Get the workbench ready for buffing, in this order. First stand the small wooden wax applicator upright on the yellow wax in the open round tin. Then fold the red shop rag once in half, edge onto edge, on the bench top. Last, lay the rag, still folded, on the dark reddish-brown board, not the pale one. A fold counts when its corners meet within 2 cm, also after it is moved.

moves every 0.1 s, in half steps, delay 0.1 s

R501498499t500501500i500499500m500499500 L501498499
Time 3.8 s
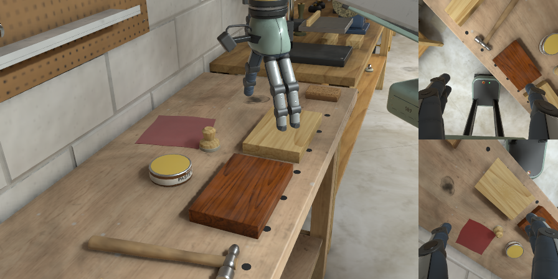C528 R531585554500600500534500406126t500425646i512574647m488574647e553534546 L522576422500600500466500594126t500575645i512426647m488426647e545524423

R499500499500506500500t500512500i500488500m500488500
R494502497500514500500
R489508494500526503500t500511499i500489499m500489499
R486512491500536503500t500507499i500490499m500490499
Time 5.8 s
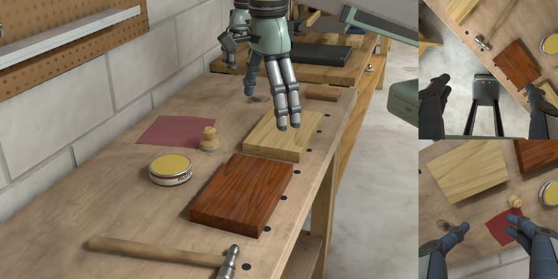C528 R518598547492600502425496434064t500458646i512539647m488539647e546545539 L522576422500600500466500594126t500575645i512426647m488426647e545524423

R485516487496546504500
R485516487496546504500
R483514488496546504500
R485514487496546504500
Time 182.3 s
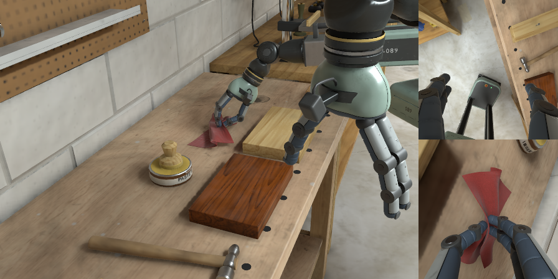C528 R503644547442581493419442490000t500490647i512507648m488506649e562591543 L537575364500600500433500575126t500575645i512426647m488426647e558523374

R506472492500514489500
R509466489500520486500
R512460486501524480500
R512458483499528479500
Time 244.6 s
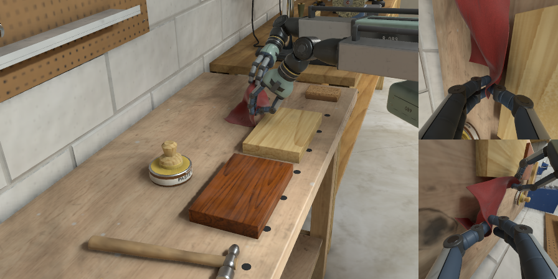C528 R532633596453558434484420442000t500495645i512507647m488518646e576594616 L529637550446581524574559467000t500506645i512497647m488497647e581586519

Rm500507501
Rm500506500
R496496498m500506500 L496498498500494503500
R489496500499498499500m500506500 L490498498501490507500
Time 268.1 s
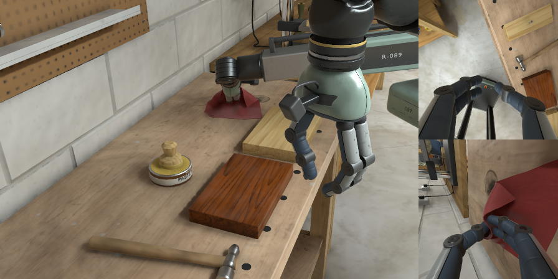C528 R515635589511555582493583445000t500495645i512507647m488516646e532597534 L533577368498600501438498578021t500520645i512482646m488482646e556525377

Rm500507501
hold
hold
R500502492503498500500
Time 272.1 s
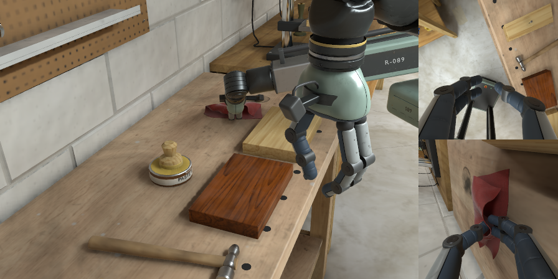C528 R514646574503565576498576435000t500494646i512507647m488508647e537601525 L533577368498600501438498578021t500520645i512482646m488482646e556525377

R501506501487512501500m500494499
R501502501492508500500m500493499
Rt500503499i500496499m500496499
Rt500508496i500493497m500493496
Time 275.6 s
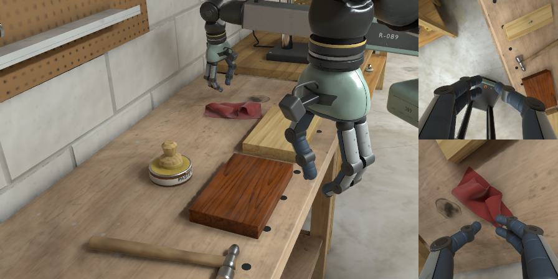C528 R505627585506599510421511440024t500479645i512520647m488520646e524568571 L533577368498600501438498578021t500520645i512482646m488482646e556525377

R490496539483522511500
R494496522490514507500
hold
hold
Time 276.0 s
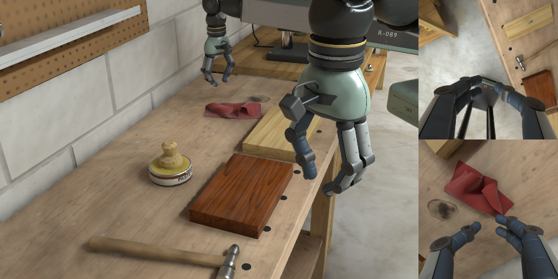C528 R503627592501600500413501450024t500479645i512520647m488520646e524568580 L533577368498600501438498578021t500520645i512482646m488482646e556525377

hold
R506508483500508500500t500493500i500506500m500506500
R509520466500516500500t500489500i500511500m500511500
R514534445500526500500
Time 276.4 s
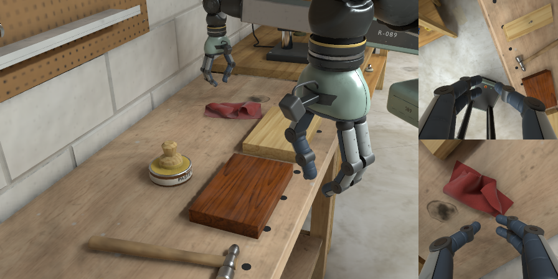C528 R503628590500600500411500454033t500474645i512524647m488524647e525569578 L533577368498600501438498578021t500520645i512482646m488482646e556525377

R517542437500532500500
R517546434500536500500
R516548441500532500500
R511544456500524500500
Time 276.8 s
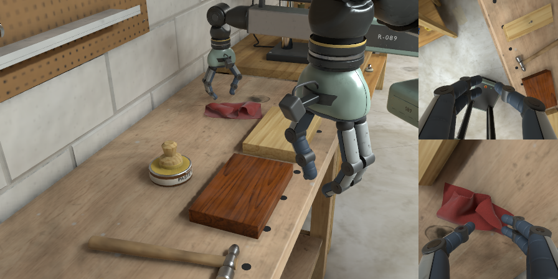C528 R506636579500600500404500472046t500468645i512531647m488531647e528576569 L533577368498600501438498578021t500520645i512482646m488482646e556525377

R508542473500514500500
R503538489
R502536496
R501536499
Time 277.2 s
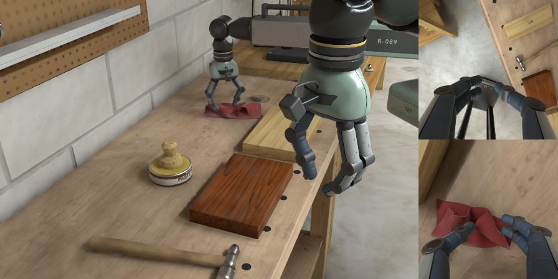C528 R507644576501600500402501478046t500468645i512531647m488531647e529582566 L533577368498600501438498578021t500520645i512482646m488482646e556525377

R501534499
R500522500
R500510500
hold
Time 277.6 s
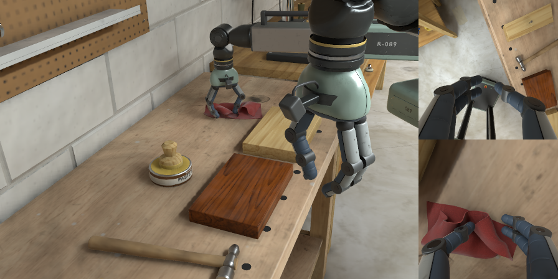C528 R507648576501600500402500478046t500468645i512531647m488531647e529586566 L533577368498600501438498578021t500520645i512482646m488482646e556525377

R501498499
hold
Rt500504500i500495500m500495500
R499498499
R496498498t500504500i500495500m500495500
R493498498t500504500i500494500m500495500
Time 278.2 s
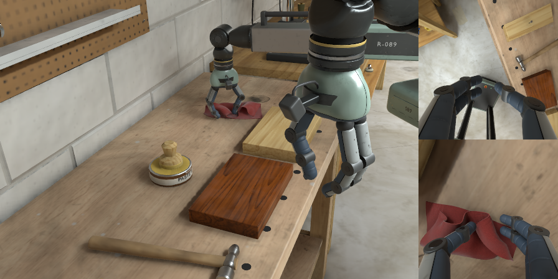C528 R507648576500600500402500478038t500472645i512527647m488527646e529586566 L533577368498600501438498578021t500520645i512482646m488482646e556525377

R493498498t500504500i500495500m500495500
R493496498t500504500i500494500m500495500
R494496497t500504500i500494500m500495500
R494496497t500504500i500494500m500495500
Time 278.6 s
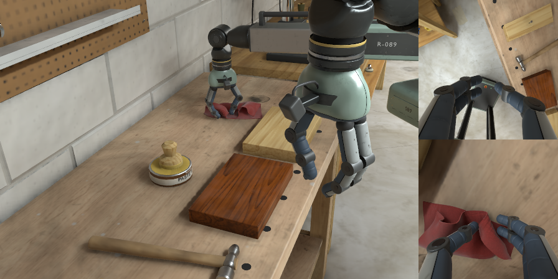C528 R505648575501600500402500478028t500476645i512521647m488521646e528586565 L533577368498600501438498578021t500520645i512482646m488482646e556525377

R494498497t500504500i500494500m500495500
R493498498t500504500i500494500m500495500
R493498498t500504500i500494500m500495500
R493498498t500504500i500494500m500495500
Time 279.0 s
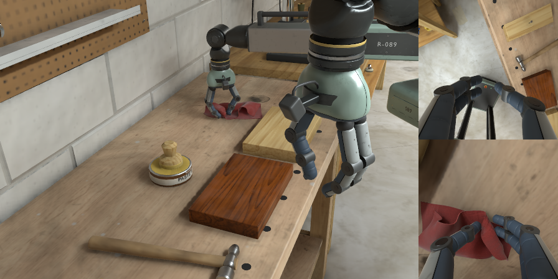C528 R504648575501600500402500478017t500481645i512514647m488516647e527586565 L533577368498600501438498578021t500520645i512482646m488482646e556525377

R494498497t500504500i500494499m500495500
R494498497t500504500i500494499m500495500
R494498497t500504500i500495500m500495500
R493496498t500504500i500495500m500495500
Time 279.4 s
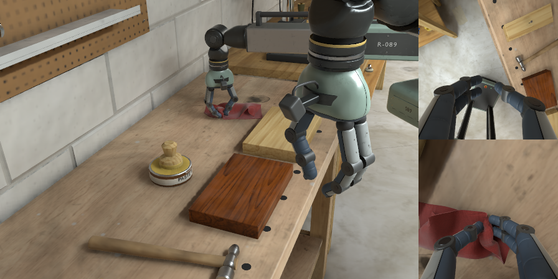C528 R503648575501600500402500478007t500485645i512508646m488511647e526586565 L533577368498600501438498578021t500520645i512482646m488482646e556525377

R493496498t500504500i500496500m500495500
Rt500504500i500495500m500495500
Rt500504500i500495500m500495500
Rt500505500m500494500
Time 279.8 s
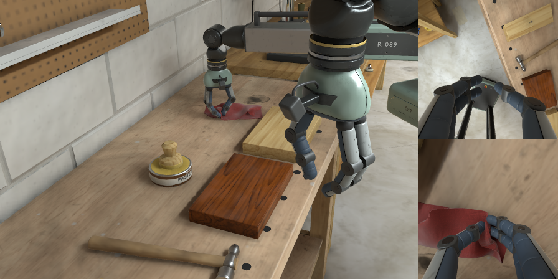C528 R502648575501600500402500478001t500487646i512504648m488506647e525586565 L533577368498600501438498578021t500520645i512482646m488482646e556525377

Rt500506499m500493499
Rt500505498i500495498m500495498
Rt500510496i500491496m500492496
Rt500514494i500487495m500489495
Ri500487494
Rt500514494
Rm500490495
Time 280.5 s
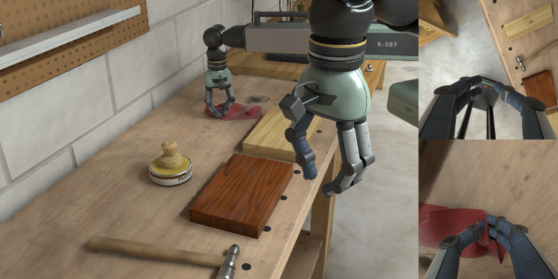C528 R502648575500600500402500478000t500488647i512503648m488504647e525586565 L533577368498600501438498578021t500520645i512482646m488482646e556525377

R500498500
R497494506
R493488513
R491488520
R488492522
R489496524
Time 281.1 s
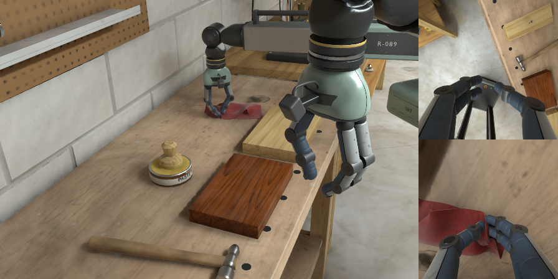C528 R501647577501600500402500478000t500488647i512503648m488504647e523585568 L533577368498600501438498578021t500520645i512482646m488482646e556525377

R488496522
R493496515
hold
hold
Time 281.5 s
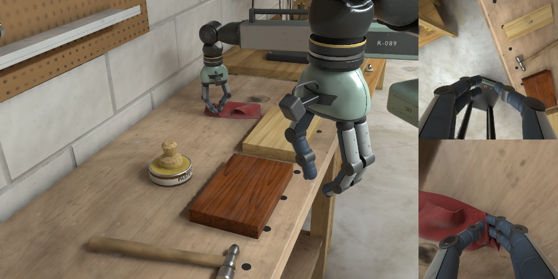C528 R499646580501600500402501478000t500488647i512503648m488504647e521584570 L533577368498600501438498578021t500520645i512482646m488482646e556525377

hold
Ri500504500m500504500
hold
Rm500505501
Ri500504500m500506501
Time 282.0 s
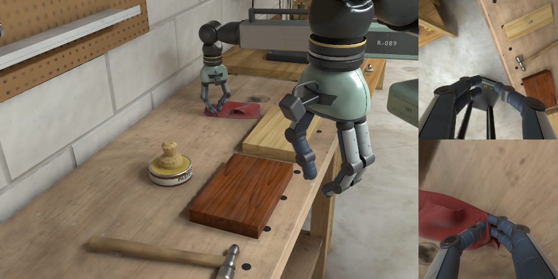C528 R499646580500600500402500478000t500493645i512509649m488510648e521584570 L533577368498600501438498578021t500520645i512482646m488482646e556525377

Ri500505500m500506501
Ri500505501m500506501
Ri500506501m500506501
Ri500506501m500506501
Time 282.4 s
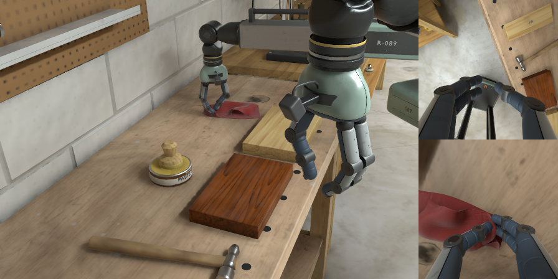C528 R499646580500600500402500478000t500500641i512515649m488517650e521584570 L533577368498600501438498578021t500520645i512482646m488482646e556525377

Ri500505500m500506500
Ri500505500m500506500
Ri500506500m500506500
Ri500506501m500506501
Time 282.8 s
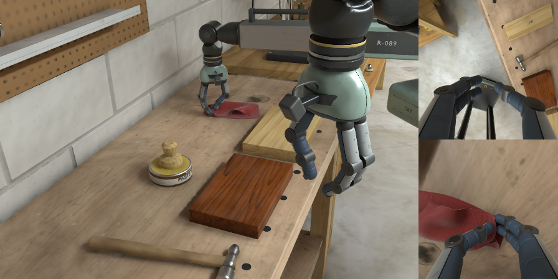C528 R499646580500600500402500478003t500502641i512521650m488524650e521584570 L533577368498600501438498578021t500520645i512482646m488482646e556525377

Ri500506500m500507500
Ri500506500m500506500
Ri500506500m500506500
Ri500507500m500506500
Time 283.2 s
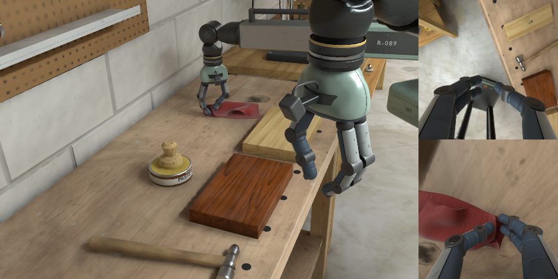C528 R499646580500600500402500478010t500502641i512528650m488531650e521584570 L533577368498600501438498578021t500520645i512482646m488482646e556525377

Ri500507500m500506500
Ri500507500m500506500
Ri500507500m500506500
Ri500506500m500506500
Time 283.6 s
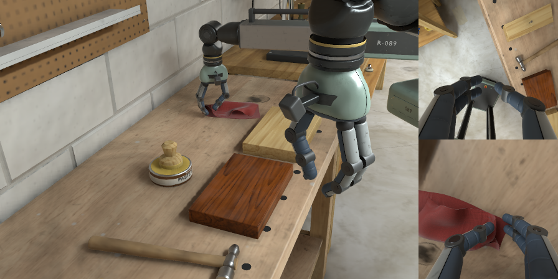C528 R499646580500600500402500478017t500502641i512535650m488537651e521584570 L533577368498600501438498578021t500520645i512482646m488482646e556525377

Ri500506499m500505499
Ri500506499m500505499
Ri500506499m500505499
Ri500506499m500505499
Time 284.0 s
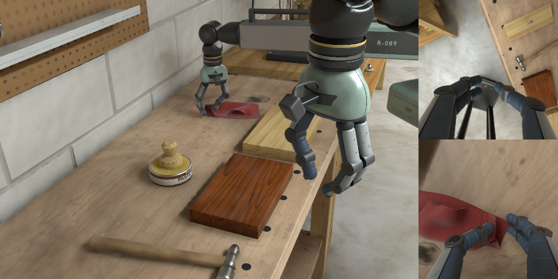C528 R499646580500600500402500478024t500502641i512542650m488543650e521584570 L533577368498600501438498578021t500520645i512482646m488482646e556525377

Ri500506499m500505499
Ri500506499m500505499
Ri500506499m500506499
Ri500506499m500506499
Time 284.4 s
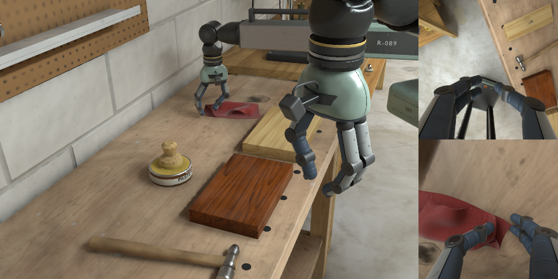C528 R499646580500600500402500478030t500502641i512549649m488549649e521584570 L533577368498600501438498578021t500520645i512482646m488482646e556525377

Ri500506499m500506499
Ri500506499m500505499
Ri500505499m500504499
Rm500503499
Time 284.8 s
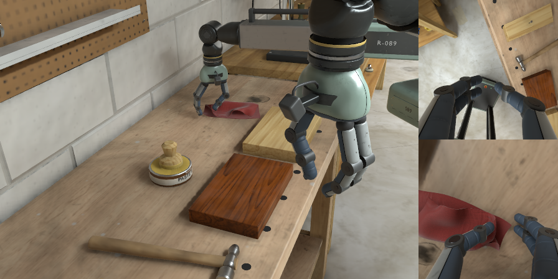C528 R499646580500600500402500478036t500502641i512555647m488555648e521584570 L533577368498600501438498578021t500520645i512482646m488482646e556525377

hold
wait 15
R503498506
R504496513
R502494517
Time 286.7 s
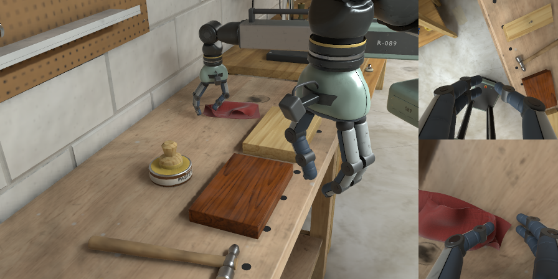C528 R499646581501600500402500478038t500502641i512557647m488557647e522584571 L533577368498600501438498578021t500520645i512482646m488482646e556525377

R498494516
R491494508
R486496500
hold
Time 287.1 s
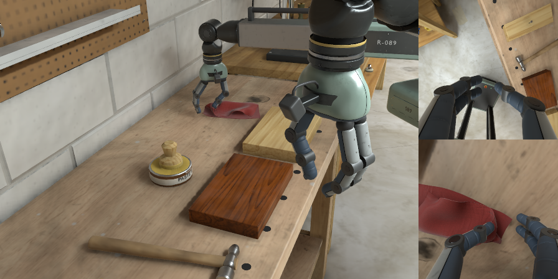C528 R498646583501600500402500478038t500502641i512557647m488557647e520584573 L533577368498600501438498578021t500520645i512482646m488482646e556525377

hold
hold
hold
R500478500501502501500t500481505i500482500m500482500
R501460499501506501500t500460506i500486500m500486500
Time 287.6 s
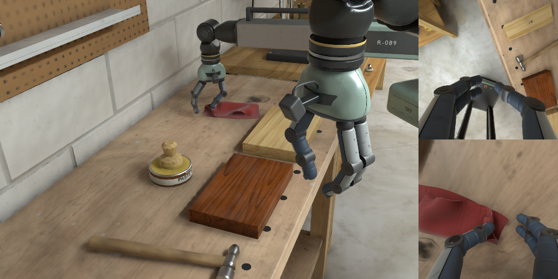C528 R497645583500600500402500478038t500499642i512555647m488555647e520583572 L533577368498600501438498578021t500520645i512482646m488482646e556525377

R500454497504518504500
R502462496507528507500t500471501
R503474494508538509500t500484499
R503478494510542510500
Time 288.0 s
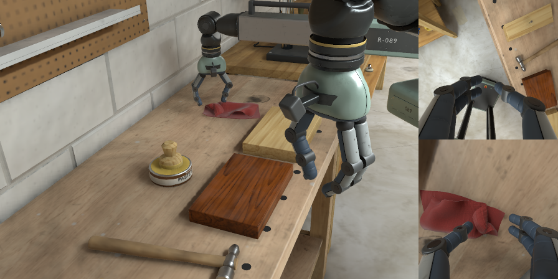C528 R497639583497600503400497492067t500460646i512544647m488544647e522578570 L533577368498600501438498578021t500520645i512482646m488482646e556525377

R503482494510542510500
R502486493511542512500
R502488493511542512500
R500488494511542512500
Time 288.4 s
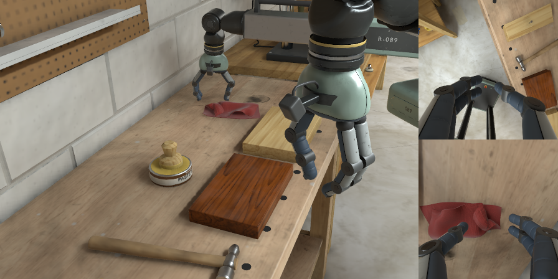C528 R497636582492599511402491518071t500456646i512544647m488544647e525576565 L533577368498600501438498578021t500520645i512482646m488482646e556525377

R502488496510542510500
R502490496510542510500
R503490494510544510500
R502490493511544512500
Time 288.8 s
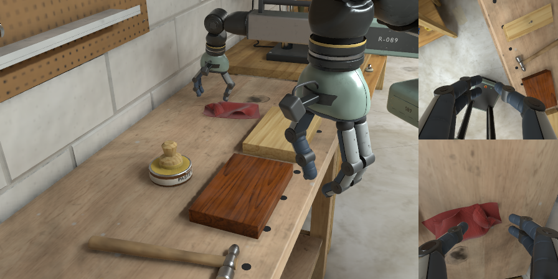C528 R497635581490598519411483541071t500456646i512544647m488544647e527576561 L533577368498600501438498578021t500520645i512482646m488482646e556525377

R502490493511542512500
R502490493510542510500
R500492494510542510500
R502492496510542510500
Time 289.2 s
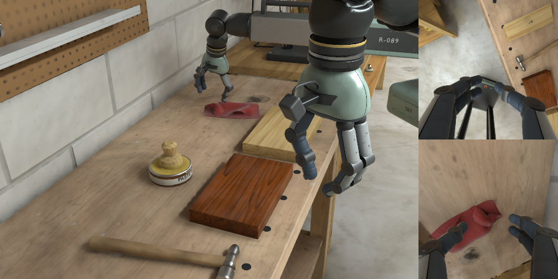C528 R497633580490596528425474561071t500456646i512544647m488544647e527576555 L533577368498600501438498578021t500520645i512482646m488482646e556525377

R502492496511542512500
R500492494511542512500
R500492494511544512500
R500494494510544510500
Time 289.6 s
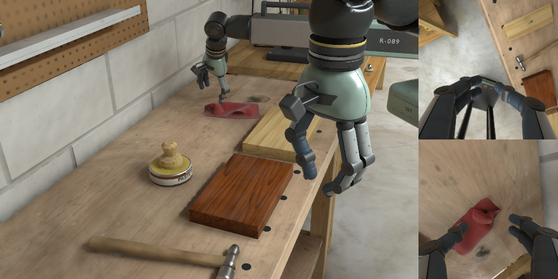C528 R497632580492593536445465576071t500456646i512544647m488544647e526576550 L533577368498600501438498578021t500520645i512482646m488482646e556525377

R502494496510542510500
R500496494510542510500
R500498494510542510500
R500500494510542510500
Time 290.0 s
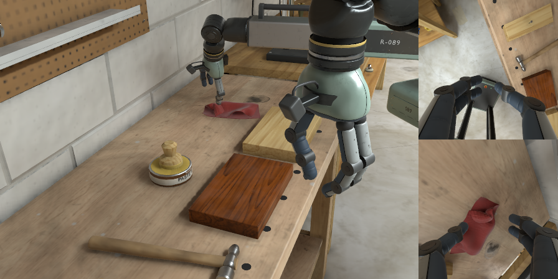C528 R498632579496590543469458585071t500456646i512544647m488544647e524577547 L533577368498600501438498578021t500520645i512482646m488482646e556525377

R502502496511542512500
R500508494511542512500
R502520496510540510500
R500534497508538509500
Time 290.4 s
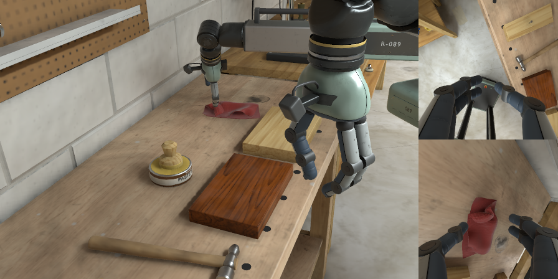C528 R498633579502587549494451587071t500456646i512544647m488544647e521580543 L533577368498600501438498578021t500520645i512482646m488482646e556525377

R500540500507532507500
R500540500506524506500
R500526500504514504500
hold
